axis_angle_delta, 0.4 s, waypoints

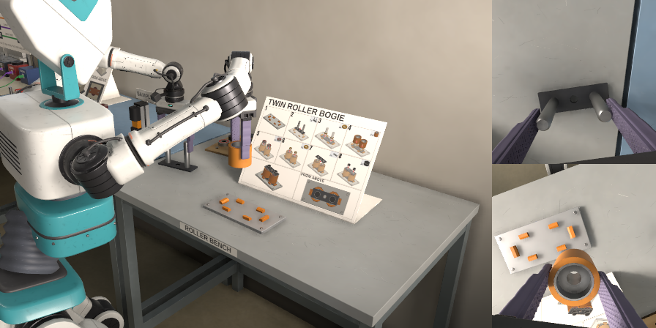R 537 -97 967, 0 0 -100, 29 96 0, 69. L 521 241 878, 0 0 -100, -38 92 0, 102. Base. Camera -307 -1172 1519, 57 71 -40, 78 -62 1

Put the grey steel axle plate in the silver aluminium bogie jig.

right position: 0.0 0.0 0.2; gripper: 5.9
left position: -2.8 -2.8 2.4; rotation: 0.01 0.03 1.00 6.3; gripper: 9.2
